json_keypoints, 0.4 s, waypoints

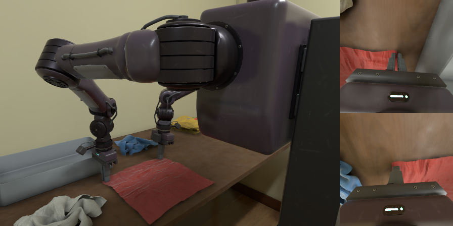R 536 -129 815, 0 14 -99, -100 -2 0, 0. L 534 150 814, 0 -2 -100, 100 2 0, 6. Base. Camera -186 503 1271, 70 -67 -25, -69 -73 2
{"right": {"points": [536.4, -145.3, 933.6, 546.3, -128.7, 814.8, 526.3, -129.2, 814.7]}, "left": {"points": [533.4, 152.0, 933.7, 546.7, 150.3, 813.7, 520.5, 149.8, 813.7]}, "base": [0.0, 0.0, 0.000]}

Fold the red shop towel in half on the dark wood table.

{"right": {"points": [535.0, -147.3, 930.6, 544.7, -129.6, 811.8, 524.3, -130.0, 811.9]}, "left": {"points": [531.6, 153.5, 930.8, 542.2, 150.6, 810.9, 521.1, 150.2, 810.9]}, "base": [-0.1, 0.1, 0.000]}
